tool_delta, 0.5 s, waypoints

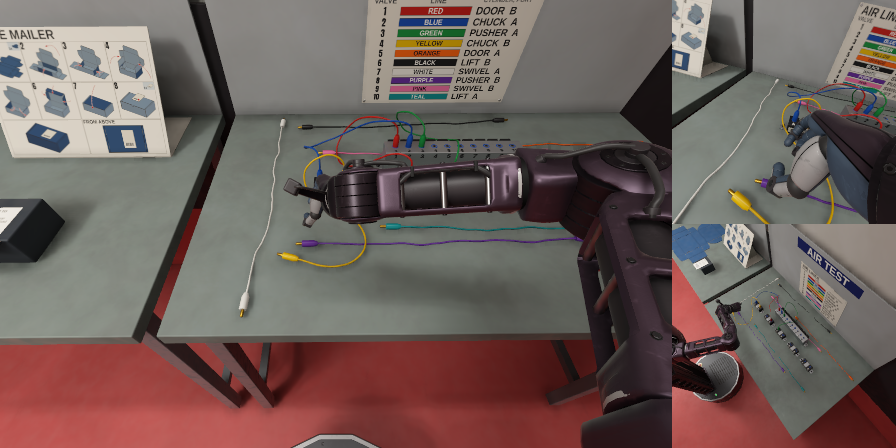R -52 427 389, -48 88 6, 13 0 99, 15, tips 14 20 90, 14 59 92, 6 36 62, -8 34 56, -18 33 50. Base. Head 0 50. Camera 532, 0 77 64, 100 0 0

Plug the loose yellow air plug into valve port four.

R482460576497495504501t500499500i500500500m500500500r500500499l500500500 B500500500 E501500
